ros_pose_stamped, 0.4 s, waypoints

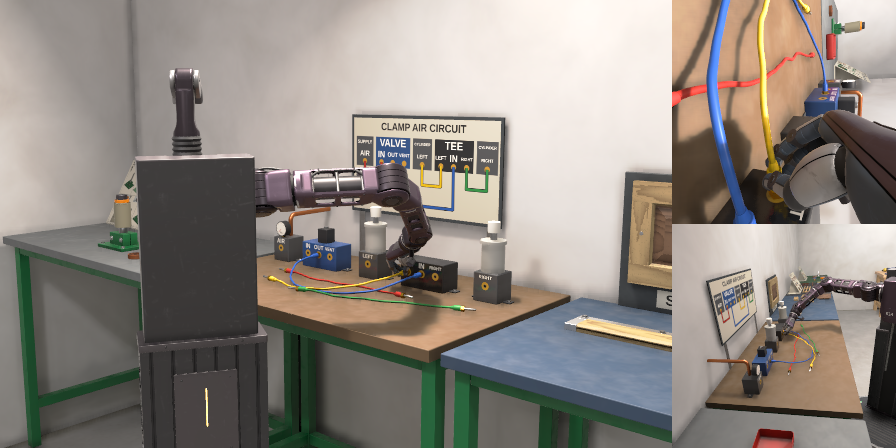R 311 -616 51, 42 -47 -77, 75 67 0, 4, tips 17 33 103, 23 50 106, 5 49 106, -9 36 47, -19 35 43. Base. Camera -1761 172 549, 95 -27 -16, -27 -96 0
pose: {position: {x: 0.3115, y: -0.6162, z: 0.0509}, orientation: {x: 0.385, y: 0.859, z: -0.138, w: 0.307}}
gripper: {position: 0.0039}
thumb: {thumb_x: 0.0173, thumb_y: 0.0330, thumb_z: 0.1032}
index: {index_x: 0.0231, index_y: 0.0500, index_z: 0.1059}
middle: {middle_x: 0.0051, middle_y: 0.0490, middle_z: 0.1062}
ring: {ring_x: -0.0089, ring_y: 0.0362, ring_z: 0.0474}
little: {little_x: -0.0187, little_y: 0.0347, little_z: 0.0429}
base: {forward: 0.0000, left: 0.0000, turn_left: 0.000}

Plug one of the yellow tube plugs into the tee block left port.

pose: {position: {x: 0.3189, y: -0.6277, z: 0.0491}, orientation: {x: 0.394, y: 0.853, z: -0.144, w: 0.312}}
gripper: {position: 0.0000}
thumb: {thumb_x: 0.0226, thumb_y: 0.0793, thumb_z: 0.0626}
index: {index_x: 0.0134, index_y: 0.0202, index_z: 0.0887}
middle: {middle_x: 0.0032, middle_y: 0.0211, middle_z: 0.0862}
ring: {ring_x: -0.0090, ring_y: 0.0364, ring_z: 0.0473}
little: {little_x: -0.0179, little_y: 0.0348, little_z: 0.0435}
base: {forward: 0.0000, left: -0.0001, turn_left: 0.000}
